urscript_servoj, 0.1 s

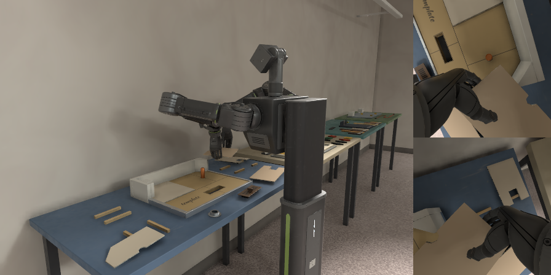R joints 113 29 -128 97 -64 59 -70, 485 -83 136, -38 59 -71, 38 -60 -71, 61, tips 13 3 105, 17 76 105, 3 76 105, -11 77 102, -23 78 91. L joints 105 38 -115 131 -100 57 37, 407 40 139, 42 -68 -60, 34 -50 80, 62, tips 13 -2 105, 17 -76 106, 3 -77 105, -10 -77 102, -23 -78 91. Torso joints 766. Base. Camera -770 1102 527, 75 -63 -19, -65 -76 -2
servoj([1.9661, 0.5101, -2.2395, 1.7004, -1.1089, 1.0355, -1.2211]) # right
rq_move(62) # right
set_thumb([0.013, 0.003, 0.105]) # right
set_index([0.017, 0.076, 0.105]) # right
set_middle([0.003, 0.076, 0.105]) # right
set_ring([-0.011, 0.077, 0.102]) # right
set_little([-0.023, 0.078, 0.091]) # right
servoj([1.8360, 0.6649, -2.0145, 2.2779, -1.7503, 0.9875, 0.6396]) # left
rq_move(59) # left
set_thumb([0.013, -0.002, 0.105]) # left
set_index([0.017, -0.076, 0.106]) # left
set_middle([0.003, -0.077, 0.105]) # left
set_ring([-0.010, -0.077, 0.102]) # left
set_little([-0.023, -0.078, 0.091]) # left
set_torso([0.766])
set_base([0.000, 0.000, 0.0000])

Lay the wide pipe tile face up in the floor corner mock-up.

servoj([1.9713, 0.5747, -2.2546, 1.6931, -1.1141, 1.0507, -1.2529]) # right
set_thumb([0.013, 0.002, 0.105]) # right
set_index([0.018, 0.076, 0.106]) # right
set_ring([-0.010, 0.076, 0.102]) # right
set_little([-0.023, 0.079, 0.091]) # right
servoj([1.8156, 0.5776, -1.9859, 2.1927, -1.7134, 0.9834, 0.6014]) # left
rq_move(61) # left
set_index([0.017, -0.075, 0.106]) # left
set_ring([-0.010, -0.076, 0.102]) # left
set_base([-0.008, 0.007, 0.0240])
